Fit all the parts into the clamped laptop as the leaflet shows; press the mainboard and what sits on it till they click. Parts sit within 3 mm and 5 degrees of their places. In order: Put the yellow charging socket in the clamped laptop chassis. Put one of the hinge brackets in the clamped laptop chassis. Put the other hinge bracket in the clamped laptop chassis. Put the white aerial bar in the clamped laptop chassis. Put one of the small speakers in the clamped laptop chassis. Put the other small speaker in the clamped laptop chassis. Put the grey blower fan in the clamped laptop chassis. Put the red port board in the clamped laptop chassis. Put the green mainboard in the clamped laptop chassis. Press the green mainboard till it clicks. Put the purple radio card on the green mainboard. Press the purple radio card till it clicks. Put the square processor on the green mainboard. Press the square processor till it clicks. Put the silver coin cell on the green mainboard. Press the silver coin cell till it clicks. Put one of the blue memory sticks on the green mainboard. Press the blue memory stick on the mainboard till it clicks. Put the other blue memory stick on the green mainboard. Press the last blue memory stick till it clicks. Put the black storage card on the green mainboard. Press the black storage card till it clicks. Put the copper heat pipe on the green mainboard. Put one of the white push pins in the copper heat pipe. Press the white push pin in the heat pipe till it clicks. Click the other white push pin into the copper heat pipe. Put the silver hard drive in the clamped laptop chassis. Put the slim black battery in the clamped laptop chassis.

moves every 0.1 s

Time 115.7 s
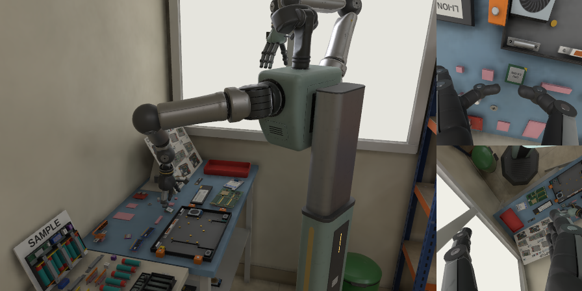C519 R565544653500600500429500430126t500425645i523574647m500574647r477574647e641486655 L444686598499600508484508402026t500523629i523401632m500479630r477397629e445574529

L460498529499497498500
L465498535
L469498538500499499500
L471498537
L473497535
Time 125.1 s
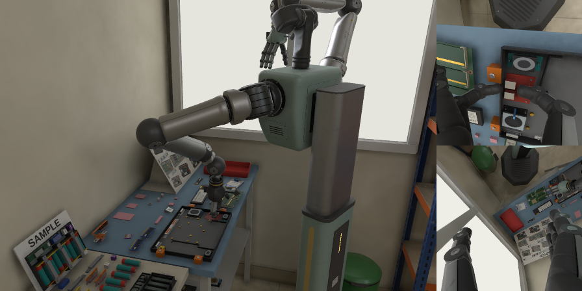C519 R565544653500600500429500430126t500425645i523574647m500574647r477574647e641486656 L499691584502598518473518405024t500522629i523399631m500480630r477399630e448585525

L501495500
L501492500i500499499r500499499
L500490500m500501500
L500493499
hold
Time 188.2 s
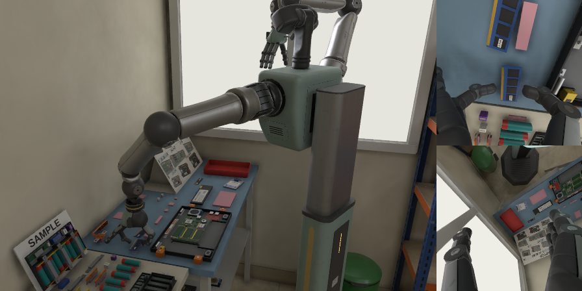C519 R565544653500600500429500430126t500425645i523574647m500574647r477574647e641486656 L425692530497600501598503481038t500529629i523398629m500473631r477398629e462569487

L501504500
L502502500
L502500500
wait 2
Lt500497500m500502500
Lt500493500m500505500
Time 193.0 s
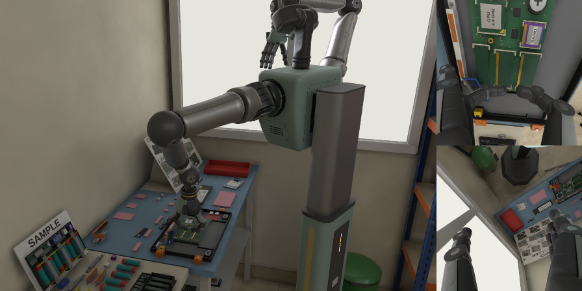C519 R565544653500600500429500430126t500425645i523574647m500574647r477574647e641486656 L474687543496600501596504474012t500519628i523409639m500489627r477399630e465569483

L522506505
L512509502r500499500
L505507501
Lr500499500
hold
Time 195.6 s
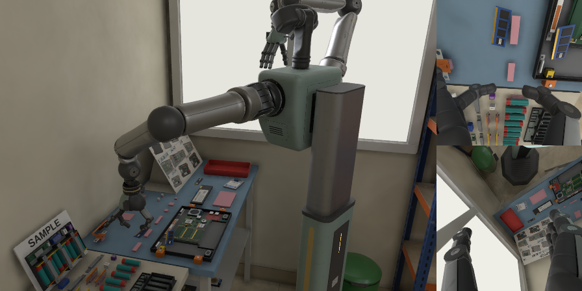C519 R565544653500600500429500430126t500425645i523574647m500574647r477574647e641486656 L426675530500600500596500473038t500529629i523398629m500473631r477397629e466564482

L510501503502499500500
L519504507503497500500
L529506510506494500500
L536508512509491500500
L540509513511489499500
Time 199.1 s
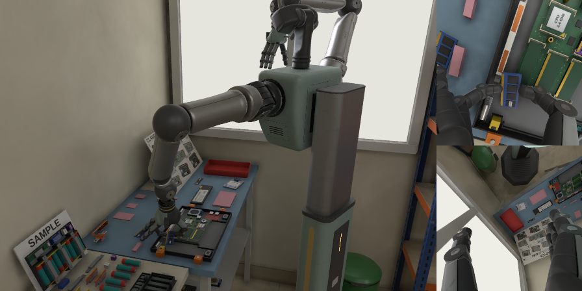C519 R565544653500600500429500430126t500425645i523574647m500574647r477574647e641486656 L454691542499597526600501499023t500523629i523402633m500482631r477402633e470562477

L501497500i500506505r500506505
L501495500i500507505r500506505
L501491500i500507504m500507497r500507505
L501488500t500497499i500507504r500504503
L501484500t500501501i500487490m500497503r500489491
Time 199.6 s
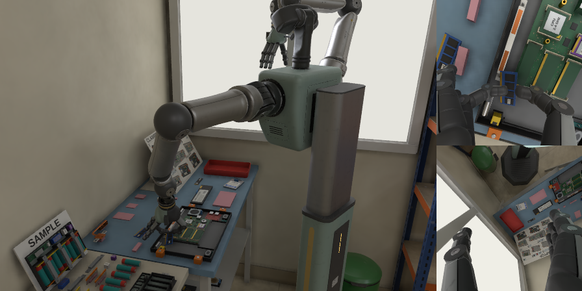C519 R565544653500600500429500430126t500425645i523574647m500574647r477574647e641486656 L454688542499597526600501499009t500518627i523413640m500491627r477410639e472561476

L501483500t500498502m500500504
L502489500t500496501m500501503
Lt500494501m500504501
Lt500494500m500505500r500497497
Lt500495500m500505500
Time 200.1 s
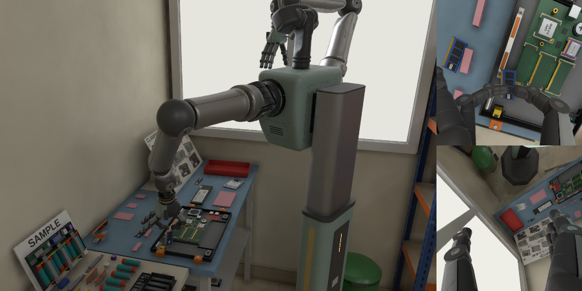C519 R565544653500600500429500430126t500425645i523574647m500574647r477574647e641486656 L455684542499597526600501499003t500513629i523398630m500492631r477399631e473558475

L501500499499500500500t500501500m500496500r500497497
L501503497494500501500t500502500
L501505495490500502500
L501507494489500502500
L501507493489500501500
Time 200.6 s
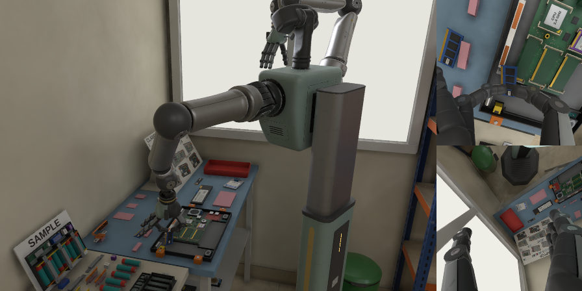C519 R565544653500600500429500430126t500425645i523574647m500574647r477574647e641486656 L454686539497599514600503499007t500513629i523398629m500489631r477400631e470561477

L501508493488500501500
L501507494489500502500
L500506497
L501505499
L502505500
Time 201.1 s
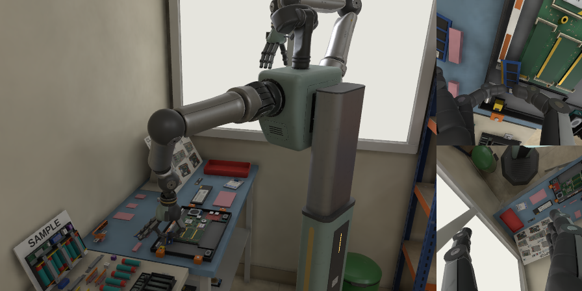C519 R565544653500600500429500430126t500425645i523574647m500574647r477574647e641486656 L454690537496600501600504499007t500513629i523398629m500488631r477400631e466567482

L502504500
L503502499500501500500
L505500498500503500500
L508500496500505500500
L510500495500507500500
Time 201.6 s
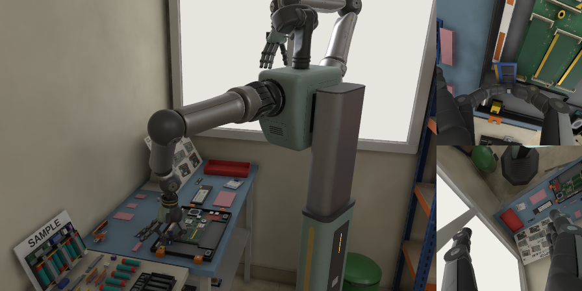C519 R565544653500600500429500430126t500425645i523574647m500574647r477574647e641486656 L456692536496600501600504495007t500513629i523398629m500488631r477400631e466567482

L510500495500508500500
L509499496500507500500
L507499497500505500500
L505499498500503500500
L503497499
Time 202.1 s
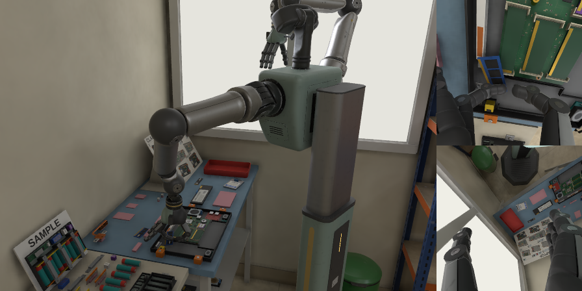C519 R565544653500600500429500430126t500425645i523574647m500574647r477574647e641486656 L460692534496600501599504484007t500513629i523398629m500488631r477400631e467566481

L502493500
L501485500
L501483499
L501489500
L501496500
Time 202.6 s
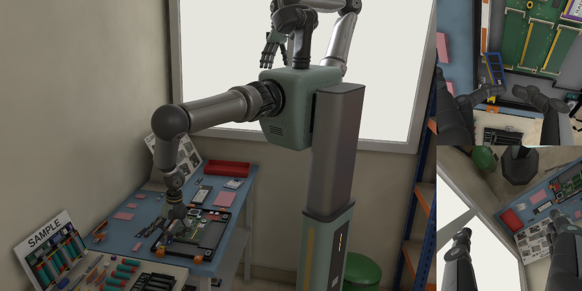C519 R566544653500600500429500430126t500425645i523574647m500574647r477574647e641486656 L460686534496600501599504484007t500513629i523398629m500488631r477400631e469563478

hold
hold
L495502503501498500500
L490505506502496500500
L487506507503495500500
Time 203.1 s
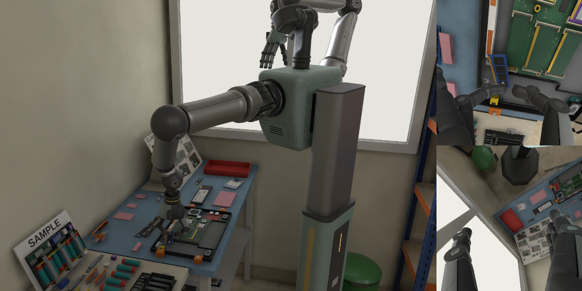C519 R565544653500600500429500430126t500425645i523574647m500574647r477574647e641486656 L457687535497600503599504487007t500513629i523398629m500488631r477400631e468564479

L489507506503495500500
L494507504502496500500
L499507501
L501506500
L501505500
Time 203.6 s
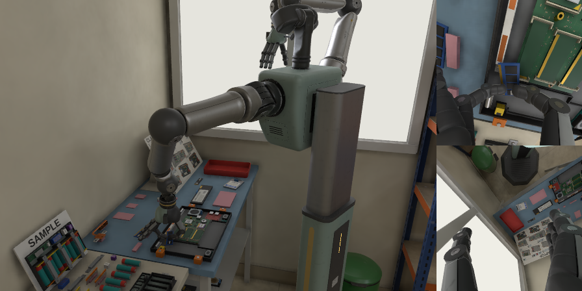C519 R565544653500600500429500430126t500425645i523574647m500574647r477574647e641486656 L454691537497600505600504492007t500513628i523398629m500488631r477400631e467566481

L501503500
L501503500
L502503499500501500500t500502502
L503502499t500502503
L505502497500502500500t500503504
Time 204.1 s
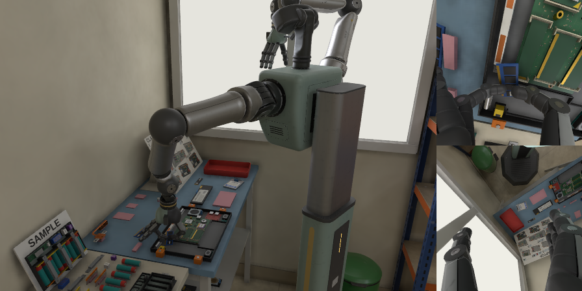C519 R566544653500600500429499430126t500425645i523574647m500574647r477574647e641486656 L454692537497600506600504491006t500512627i523398629m500488631r477400631e467566481

L508502496500504500500
L511502495500505500500
L512502494500505500500t500505505
L512502494499505500500
L512502495499505500500t500506505
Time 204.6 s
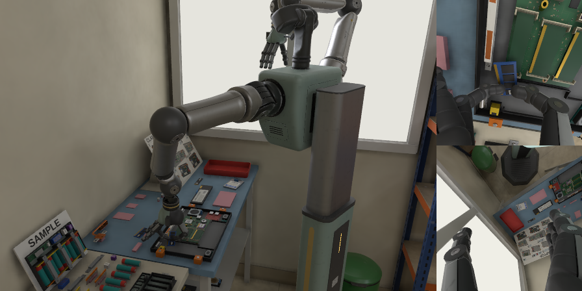C519 R565544653500600500429500430126t500425645i523574647m500574647r477574647e641486656 L458692535497600506599504483007t500512628i523398629m500486631r477400631e468565480

L509502497m500503499
L507502498500502500500t500506504
L506500498t500506505
L505498499m500504499
L504494499t500506505
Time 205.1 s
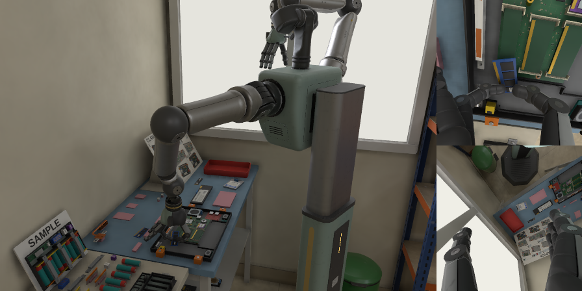C519 R565544653500600500429500430126t500425645i523574647m500574647r477574647e641486656 L460692534497600506598504480008t500514629i523398629m500487631r477399631e469564479

L503491500t500505503m500503499
L501487500t500501500m500500499
L501485501t500497497m500499500
L501490500m500498501
Lt500497497
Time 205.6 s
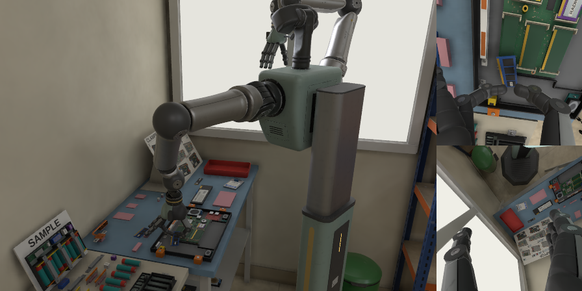C519 R565544653500600500429500430126t500425645i523574647m500574647r477574647e641486656 L460686534497600506598504480009t500516631i523398629m500489630r477399631e470561477

L501499500
hold
hold
hold
L501496505501499500500t500503500m500496500
L501493509502498499500t500507500m500493500
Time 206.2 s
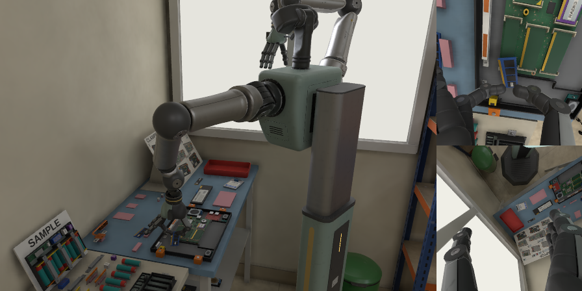C519 R565544653500600500429500430126t500425645i523574647m500574647r477574647e641486656 L460685536497600507598504481011t500516629i523398629m500486631r477399631e470561477

L501494510506495498500t500510500m500490500
L501496510510491498500t500511501m500489500
L501497509512490497500t500510501m500491500
L501498508511490497500m500494500
L501500507508493498500t500504500
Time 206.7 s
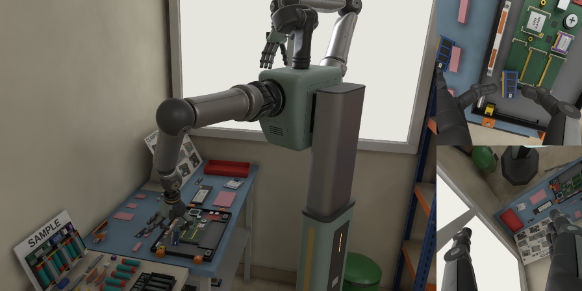C519 R565544653500600500429500430126t500425645i523574647m500574647r477574647e641486656 L460684541499597524600501497037t500528630i523398629m500473631r477399631e473558475

L501502506504496499500
L501502504
L501500502501500500500
hold
hold
